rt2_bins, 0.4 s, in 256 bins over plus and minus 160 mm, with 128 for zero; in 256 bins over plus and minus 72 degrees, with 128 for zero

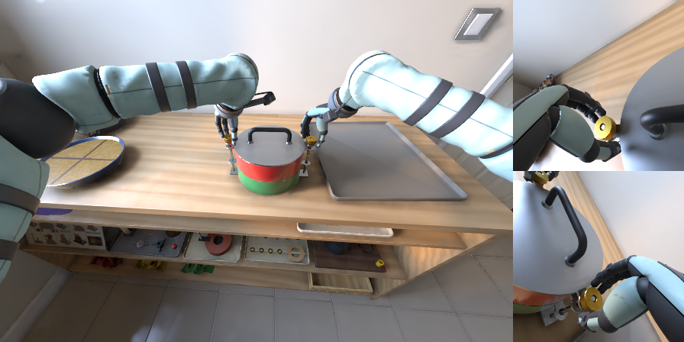R 644 -117 137, 0 0 -100, 88 47 0, 37, tips 11 15 104, 20 65 106, 5 64 106. L 643 115 137, 0 0 -100, -78 -62 0, 38, tips 13 -14 104, 20 -64 105, 5 -64 105. Base. Head 4 29. Camera 219 4 413, 72 6 -69, 7 -100 -2

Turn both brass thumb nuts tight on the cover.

0 128 129 129 128 128 146 140 129 128 128 128 128 128 128 128 128 128 129 128 128 128 129 140 128 128 128 128 128 128 128 128 128 128 128 128 128 128
